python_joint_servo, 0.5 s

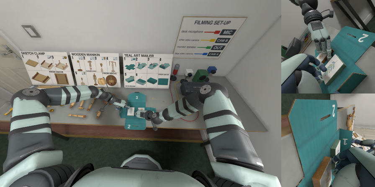R joints 98 11 31 109 -17 35 -126, 465 21 8, 64 2 -77, -2 100 1, 49, tips 7 -3 104, 9 81 105, 5 36 62, -8 34 54. L joints 99 44 50 94 20 -30 -119, 469 153 40, 0 -9 -100, -2 100 -9, 30, tips 13 -10 91, 13 -68 91, 5 -37 62, -8 -34 56. Torso joints 733. Base. Camera 128 5 665, 63 3 -78, 5 -100 0
right.servo_j([1.710, 0.195, 0.542, 1.899, -0.303, 0.605, -2.193])
right.gripper.move(0.049)
right.move_thumb(0.007, -0.003, 0.104)
right.move_index(0.009, 0.081, 0.105)
right.move_middle(0.005, 0.036, 0.062)
right.move_ring(-0.008, 0.034, 0.054)
left.servo_j([1.733, 0.776, 0.868, 1.633, 0.356, -0.521, -2.084])
left.gripper.move(0.030)
left.move_thumb(0.013, -0.010, 0.091)
left.move_index(0.013, -0.068, 0.091)
left.move_middle(0.005, -0.037, 0.062)
left.move_ring(-0.008, -0.034, 0.056)
torso.move(0.733)
base.move(0.000, 0.000, 0.000)

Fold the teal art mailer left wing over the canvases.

right.servo_j([1.699, 0.188, 0.540, 1.881, -0.289, 0.597, -2.183])
right.gripper.move(0.048)
right.move_thumb(0.013, -0.002, 0.105)
right.move_index(0.012, 0.080, 0.106)
left.servo_j([1.741, 0.815, 0.828, 1.603, 0.348, -0.573, -2.134])
left.move_thumb(0.013, -0.010, 0.090)
